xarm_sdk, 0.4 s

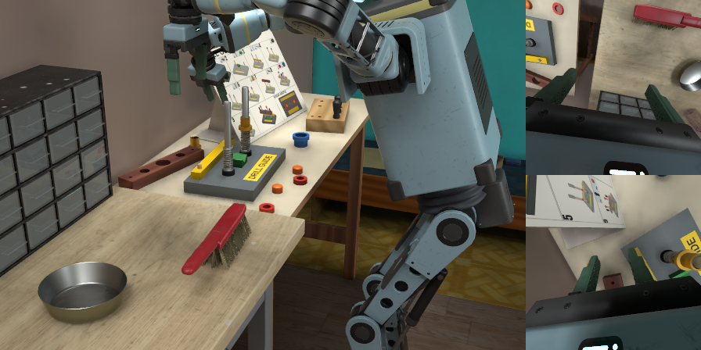R 608 -142 177, -11 -41 -91, -96 28 -1, 45. L 408 438 404, 0 0 -100, 0 100 0, 110. Base. Camera -208 1658 786, 32 -86 -40, -94 -35 0
right.set_servo_cartesian([607.6, -142.5, 177.1, -179.4, -24.8, -106.5])
right.set_gripper_position(351)
left.set_servo_cartesian([408.3, 438.0, 404.1, -179.9, 0.0, -179.9])
left.set_gripper_position(850)
base.move(0.0, 0.0, 0.0)

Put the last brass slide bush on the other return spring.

right.set_servo_cartesian([638.3, -146.6, 171.5, -179.4, -22.0, -75.3])
right.set_gripper_position(374)
left.set_servo_cartesian([408.3, 437.8, 404.3, -179.9, 0.0, -179.9])
